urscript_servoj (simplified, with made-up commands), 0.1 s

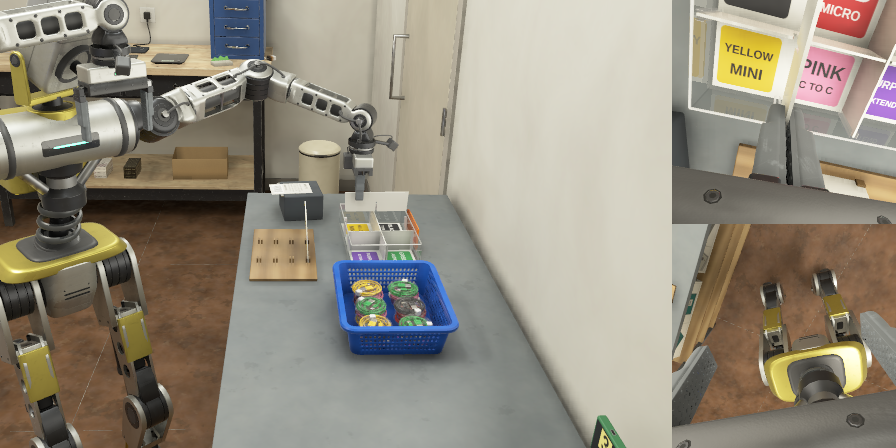R joints 140 11 -89 92 -40 97 -95, 278 22 419, 0 0 -100, 0 -100 0, 110. L joints 26 103 -49 69 -71 74 -158, 268 678 123, 0 0 -100, 80 -60 0, 1. Torso joints 447. Base. Camera 1459 -545 805, -66 63 -41, 68 73 4
right: servoj([2.4443, 0.1932, -1.5609, 1.6140, -0.7021, 1.6909, -1.6596])
right: rq_move(0)
left: servoj([0.4581, 1.7927, -0.8465, 1.2071, -1.2441, 1.2987, -2.7637])
left: rq_move(252)
set_torso([0.447])
set_base([0.000, 0.000, 0.0000])

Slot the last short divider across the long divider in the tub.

right: servoj([2.4441, 0.1919, -1.5611, 1.6128, -0.7022, 1.6912, -1.6599])
left: servoj([0.4542, 1.7814, -0.8529, 1.1977, -1.2458, 1.2873, -2.7672])
left: rq_move(254)
set_base([0.000, 0.000, -0.0001])
